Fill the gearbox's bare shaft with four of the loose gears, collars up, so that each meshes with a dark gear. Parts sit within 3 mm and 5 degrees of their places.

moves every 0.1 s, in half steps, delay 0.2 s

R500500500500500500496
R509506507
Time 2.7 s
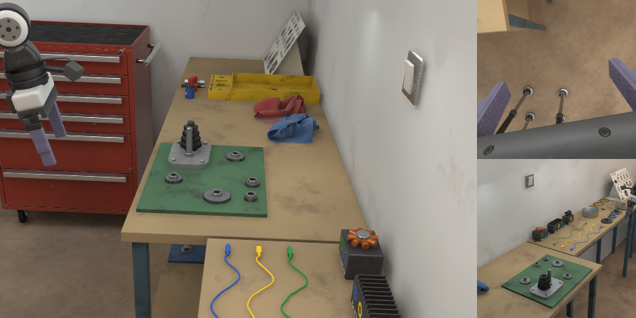C525 R419600479521597507513504401110e321564452

R525514520500498500489
R545524537
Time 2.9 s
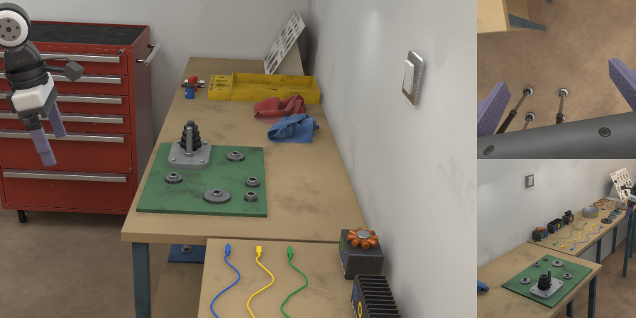C525 R419600479521597507513504401110e321564452

R561532552500498498492
R572540560501496496500
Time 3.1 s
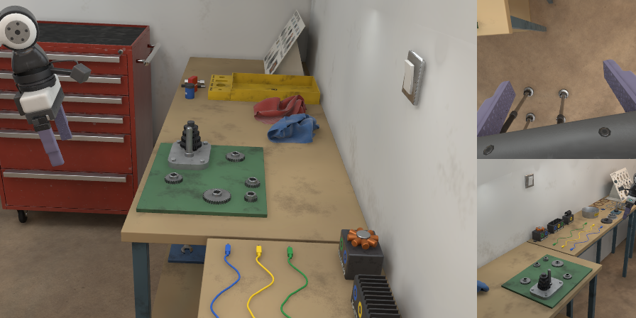C525 R423602482521598507514504401099e324564452

R575542562501494496491
R577542564501494496500e593522502
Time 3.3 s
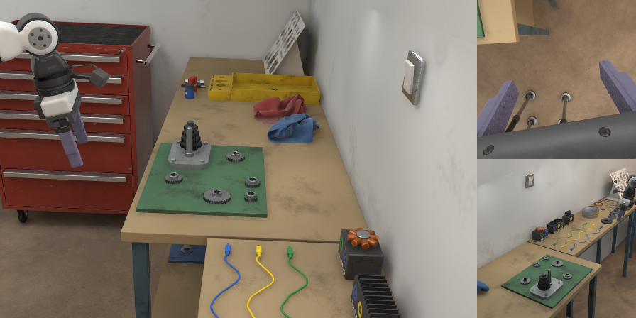C525 R430606488522597507515504401091e332564452

R577542564501494494492
R577542564499492494500
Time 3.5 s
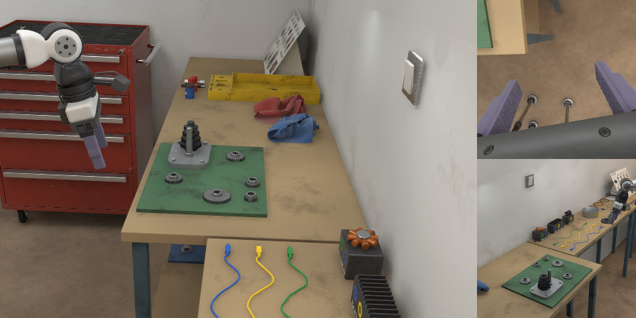C525 R438611495523597508517504402082e341564452

R577540564499492494492
R577540564501492494500
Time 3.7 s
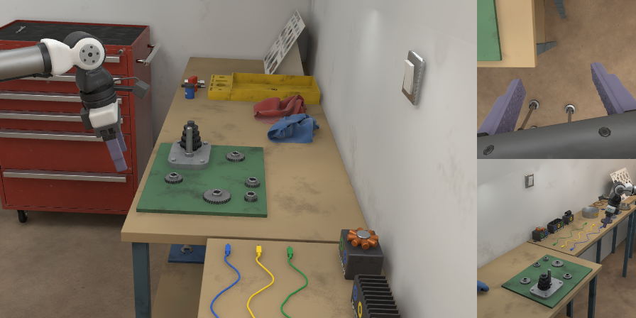C525 R447615502524597509520504402074e351567453

R577542564501492494492
R577542564501494494500
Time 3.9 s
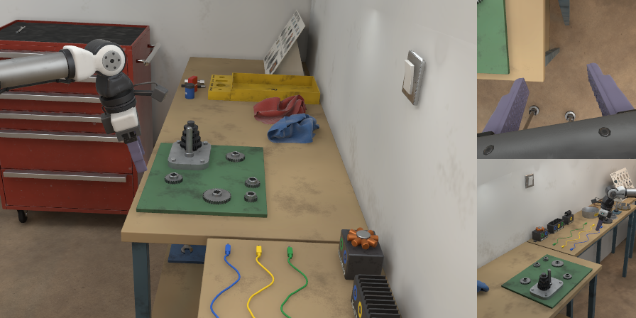C525 R455620509526596509523503403066e361568455

R577542564499494494492
R577542562499492494500
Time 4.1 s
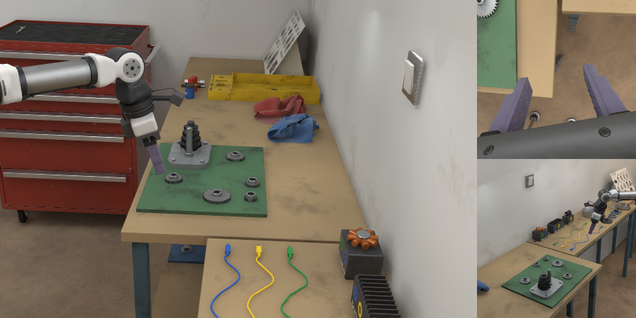C525 R464624516527596510526503403058e371570458

R577542562501492494494
R577542562501492496500
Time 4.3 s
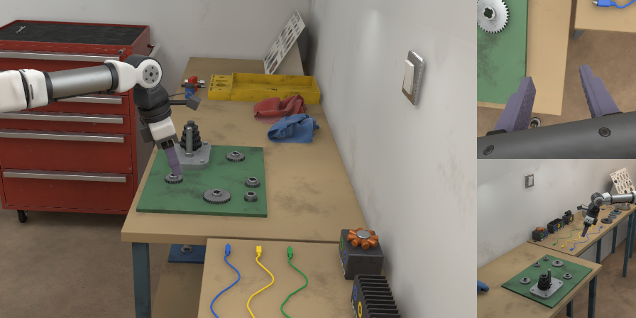C525 R472629523528595511528502404050e380573463

R577542564499492494500
R577542562499494494500
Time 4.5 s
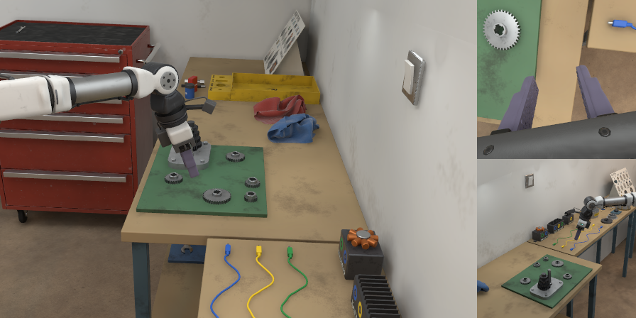C525 R480634530529595512531502405044e388576468

R575542562501494494500
R575542562501494496500
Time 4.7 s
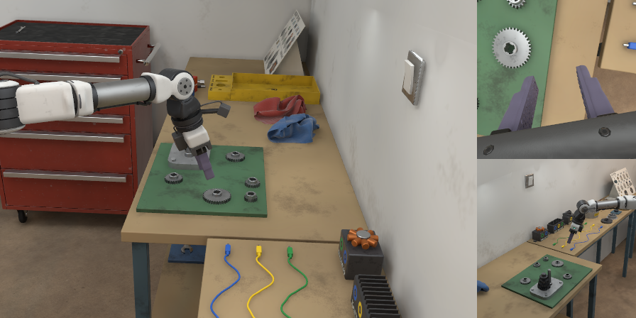C525 R489638537531594513534501406044e396579474

R575544562499496496500
R572548558499496496500
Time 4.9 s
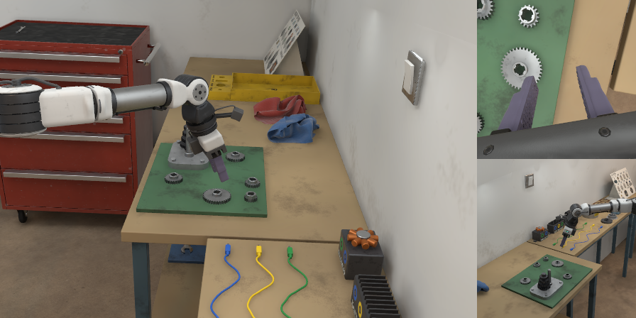C525 R497643544532594514536501407044e403583481

R565552550
R549550536
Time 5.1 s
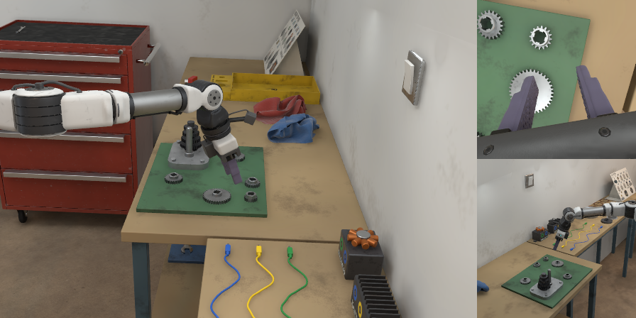C525 R505648551532594514538500407044e410587490

R529542521500500498500
R513526506
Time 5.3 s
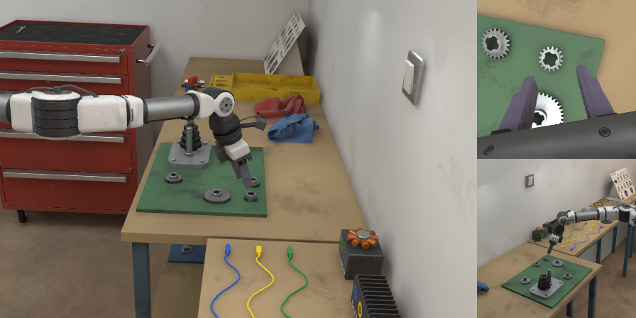C525 R512654557533594514539500408044e415591499

R504510501
R502500498500500498500
